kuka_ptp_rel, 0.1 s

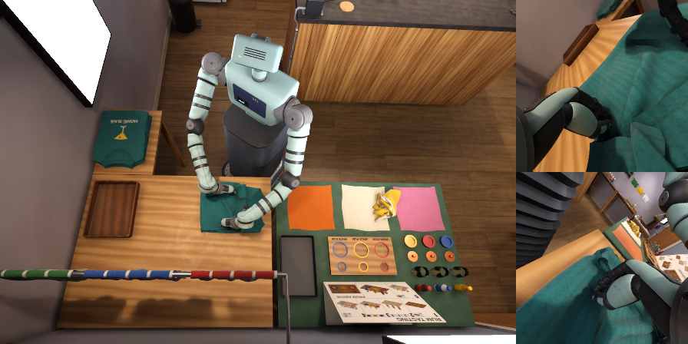R joints 65 2 -69 43 124 -78 -64, 414 111 25, -1 2 -100, -58 82 2, 0, tips 12 34 103, 17 44 104, 3 46 104. L joints 39 31 -26 64 85 -71 -25, 556 211 23, -2 2 -100, -57 82 3, 0, tips 13 -35 103, 18 -45 104, 3 -47 104. Torso joints 315. Base. Camera 737 451 1495, -32 -18 -93, -58 82 4

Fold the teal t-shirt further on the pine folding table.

R: PTP_REL {A1 0.04, A2 -0.13, A3 0.00, A4 -0.08, A5 -0.03, A6 0.03, A7 0.05}
R: GRIP(1.7)
R: SET_thumb({thumb_x -0.1, thumb_y -1.3, thumb_z 0.4})
R: SET_index({index_x 0.0, index_y 1.0, index_z 0.5})
L: PTP_REL {A1 -0.09, A2 0.11, A3 0.04, A4 0.14, A5 0.07, A6 -0.05, A7 0.02}
L: GRIP(3.2)
L: SET_thumb({thumb_x -0.1, thumb_y 1.6, thumb_z 0.3})
L: SET_index({index_x 0.0, index_y -1.9, index_z 0.6})
L: SET_middle({middle_x 0.0, middle_y -0.8, middle_z 0.9})
